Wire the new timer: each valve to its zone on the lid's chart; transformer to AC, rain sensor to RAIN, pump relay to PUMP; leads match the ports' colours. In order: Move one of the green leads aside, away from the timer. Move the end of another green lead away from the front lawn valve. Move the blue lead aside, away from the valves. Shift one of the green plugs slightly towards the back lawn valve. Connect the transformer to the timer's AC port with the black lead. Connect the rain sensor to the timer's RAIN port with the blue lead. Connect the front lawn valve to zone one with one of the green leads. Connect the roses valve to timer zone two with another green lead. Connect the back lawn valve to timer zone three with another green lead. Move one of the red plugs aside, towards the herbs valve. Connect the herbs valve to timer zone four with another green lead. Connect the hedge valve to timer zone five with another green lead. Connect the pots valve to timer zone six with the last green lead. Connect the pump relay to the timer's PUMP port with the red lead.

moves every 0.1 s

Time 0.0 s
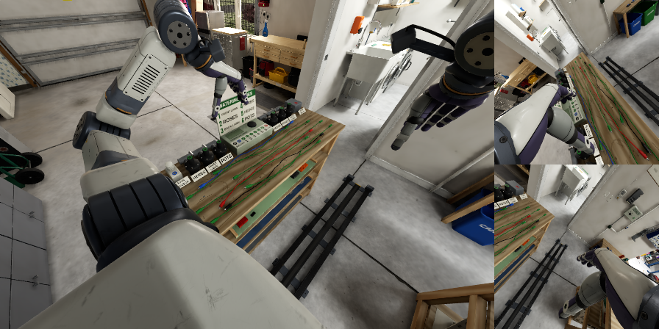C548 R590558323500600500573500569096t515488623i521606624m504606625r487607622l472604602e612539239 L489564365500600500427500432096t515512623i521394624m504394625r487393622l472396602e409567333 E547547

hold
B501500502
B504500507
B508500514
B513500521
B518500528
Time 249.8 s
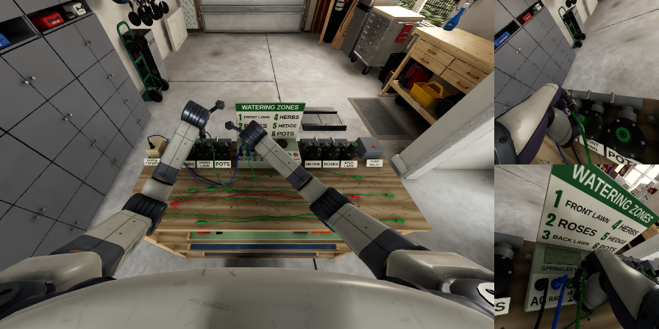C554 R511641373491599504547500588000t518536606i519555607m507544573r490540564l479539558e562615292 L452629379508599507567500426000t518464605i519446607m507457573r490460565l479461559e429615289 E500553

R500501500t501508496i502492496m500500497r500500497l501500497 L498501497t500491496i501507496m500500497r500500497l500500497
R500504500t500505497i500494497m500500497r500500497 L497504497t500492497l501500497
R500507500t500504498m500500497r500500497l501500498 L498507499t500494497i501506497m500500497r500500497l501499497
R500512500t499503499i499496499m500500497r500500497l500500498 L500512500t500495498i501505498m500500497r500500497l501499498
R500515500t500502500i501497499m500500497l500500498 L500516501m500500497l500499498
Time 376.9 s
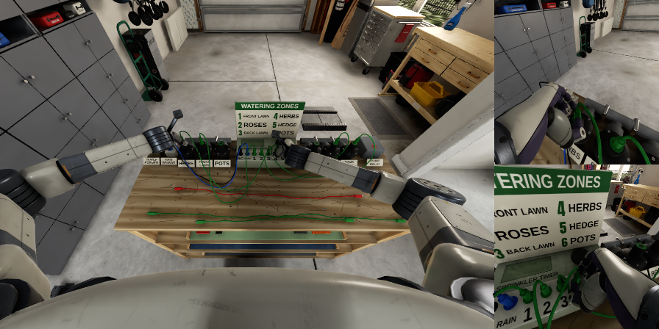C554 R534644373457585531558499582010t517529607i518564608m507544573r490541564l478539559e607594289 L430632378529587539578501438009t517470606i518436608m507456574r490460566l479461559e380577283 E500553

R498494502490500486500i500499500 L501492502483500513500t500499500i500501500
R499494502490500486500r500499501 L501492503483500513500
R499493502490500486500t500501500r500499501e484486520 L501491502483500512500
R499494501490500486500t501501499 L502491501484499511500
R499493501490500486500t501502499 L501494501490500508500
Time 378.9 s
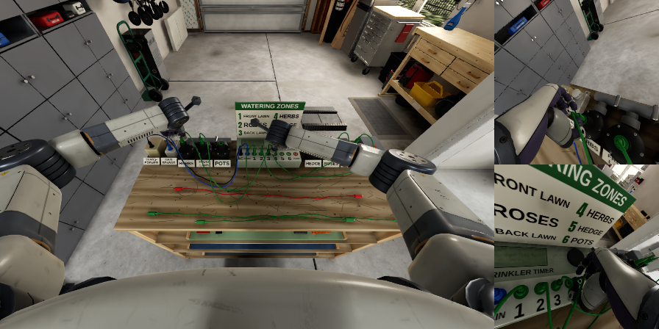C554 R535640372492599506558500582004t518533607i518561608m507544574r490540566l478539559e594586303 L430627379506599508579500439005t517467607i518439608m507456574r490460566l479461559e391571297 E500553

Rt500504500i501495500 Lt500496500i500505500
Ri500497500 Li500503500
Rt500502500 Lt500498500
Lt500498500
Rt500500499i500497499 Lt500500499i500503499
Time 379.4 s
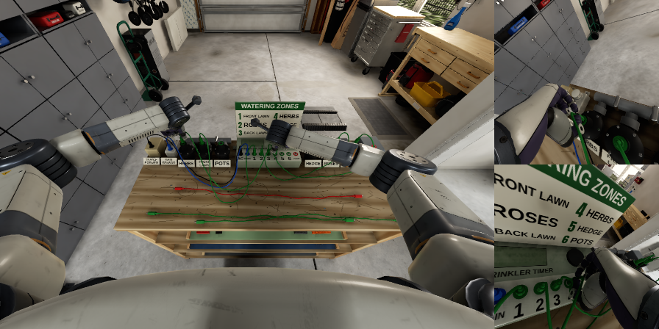C554 R535640372492599506558500582000t517536607i518557608m507544574r490540566l478539559e594586303 L430627379506599508579500439000t517464607i518443608m507456574r490460566l479461559e392571297 E500553

Rt501505496i502493496m500500497r500501498l501500498 Lt501496496i501507496m500500498r500500498l500500498
Rt500501499i500498499m499500500r499500500l501500500 Lt501491494i502510494m500500497r500500497
R499501501t501504498i501496498m500500498r500500498l500500499 L498501498t500499501i500498501m499500501r500500501l500500501
Rt501506497i501494497m500500497r500500497l500500497 L497502496i499494503m499500502r500500502
R499504500499500500500l501500497 L497505497t500503504i499493504
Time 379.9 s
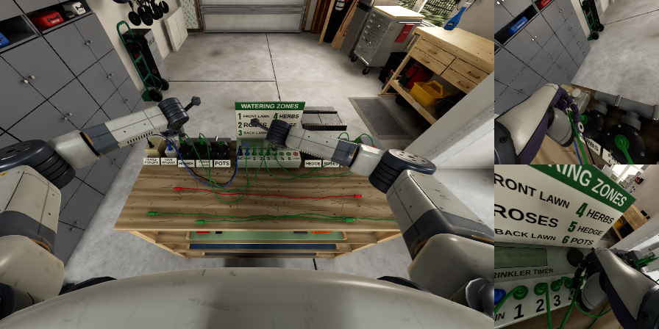C554 R535640373492599506558500582000t518537606i520555607m506544571r490540563l479540557e594586304 L429628378506599508579500439000t518462606i519444607m506456574r490460566l479461560e391572297 E500553

R499508500t500505498i500495498m500500497r500500497 L498508499m500500501
R500512500t500504498i500496498m500500497r500500497l501501498 L499511500i500499500e500500500
R500516500t500503499m500500497l500500498 L500515500
R500518500m500500497r500500497l500500498 L500518501t499502501i499501500
R500521500t501505499i501494498m500500497r500501498l500500498 L500521502
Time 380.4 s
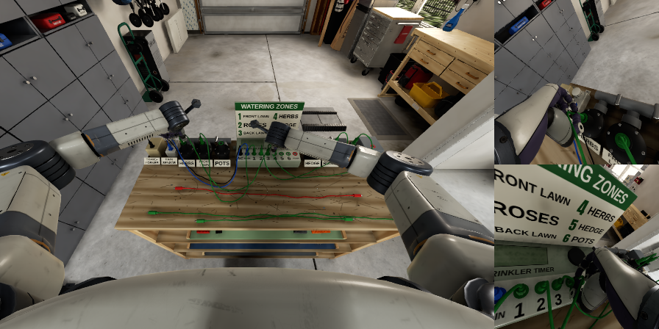C553 R534642374491599507558499582000t517536604i519555606m506544566r490540559l479540553e593587305 L429629380506599510579501439000t517462604i519443606m506456575r490460566l479461560e391572299 E500553

R500521501t501509497i501492497 L499521502t500497499i500504499m500500498r500500498l500500498
Rt502512495i502489495m500501498r500501499l500501499 Lt501491497i501508497m500500497r500500497l501500497
Rt502514495i502487495m500501498r499501498l500501499 Lt502485493i502513494m500500497
Rt502514494i502486494 Lt503483492i503515493m500500497r500500497l501499497
Rt502515494r500501499l500501499 Lt503483492i503515493m500500497r500500497
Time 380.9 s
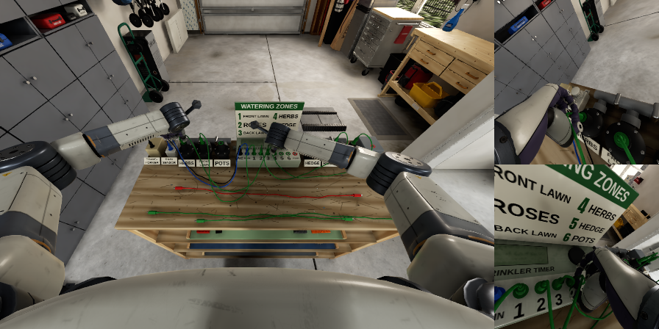C553 R534643374491599507558499582000t518537604i520556606m506545563r490542557l478541552e593588305 L429630379506599510579501439000t517460602i520448603m506456572r490460563l479461557e391572299 E500553

Ri502486493r500501499 Lt503486494i501510496m500500497l500500498
Rt501514495i501487494 L498517503t502488495i501508497m500500497r500500497l500500498
L498517503t502490497i501507498m500500497l500500498
L498517503t502491497i500506498m500500497r500499497l500499498
L497518503498500500500t502493498i500504499m500500497l500499498
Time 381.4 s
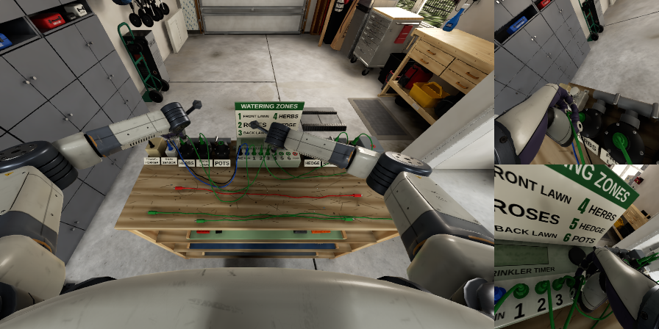C553 R534643374491599507557499582000t517537604i519556606m507545563r490542556l478542551e593588305 L430631380506599510579501438000t517459603i520448604m506455568r490460558l479460553e391573299 E500553

Rt502513495 L496520502t502495499i500503500m500500497r500499498l500499498
Ri502488494 L496522502t501496500i500502501m500500497r500499498
Rt502512495 L496523502t501497501m500500497l500499499
Lm500500497r499499499
Lt502496500r499498499
hold
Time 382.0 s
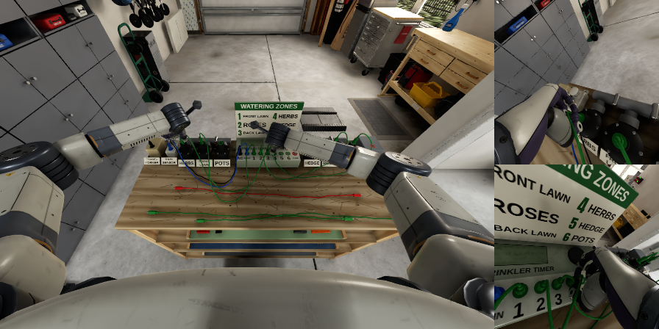C553 R534643374491599507558499582000t519537604i521556606m506545563r490542556l478542551e592588305 L430631381506599510579501438000t517459602i520448603m506455563r490458556l478458551e391573299 E500553

Lt501495500i500503501
Rt501513495i500487494 L496521501t502494500
L496518501i501504501
L496515501
L496512501i500504500
L496510502i499503500
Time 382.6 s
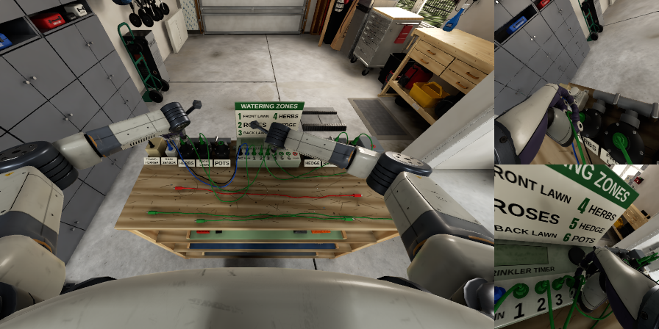C553 R534643374491599507558499582000t517537604i520556606m506545563r490542556l478542551e593588305 L430631380506599509578501438000t518459603i520448604m506455563r490457556l478458551e391573299 E500553

L496507502t501496500i499502501
L496505501t501497500i500501501r500500501
L496503502t501503501i499496502m500500503r500502503l501501503
L496502502t500509503i498490503m500502506r500501505l501503505
Lt500512504i498488503m500501507r500502505l501502507
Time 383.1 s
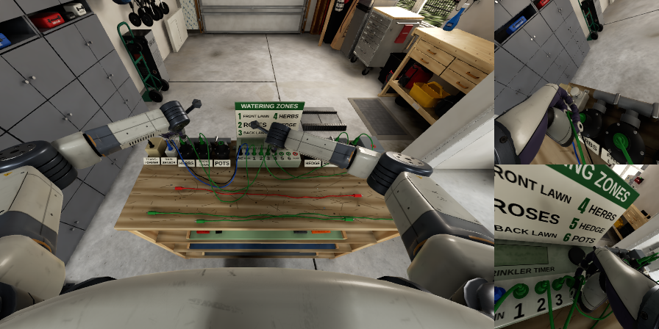C553 R534642374491599507558499582000t517537604i519555606m506545563r490542556l478542551e593587304 L430630379506599509579500438000t518461605i519446605m506456565r490459559l479460554e391572298 E500553

L498502501t500512504i498488503m500501506r500501504
L500501502t498511503i499495501r500500502l500500504
R500516500498500500500 L501500502t499508501i500499500m500500502r500500502
L501497503t499501499m500500503r500500502
L501497503t500497498r500500502
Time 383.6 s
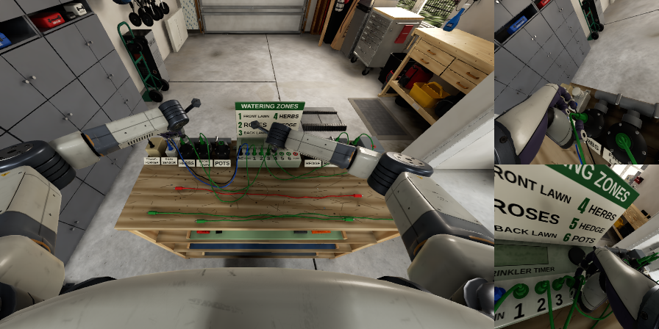C553 R535643374491599507558499582000t517537604i519556606m506545563r490542556l478542551e594587304 L429629379506599508579500438013t517474608i517435608m506457572r490459563l478461559e391572298 E500553

Lt500497499r500500502
hold
hold
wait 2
L501503505
L501504506
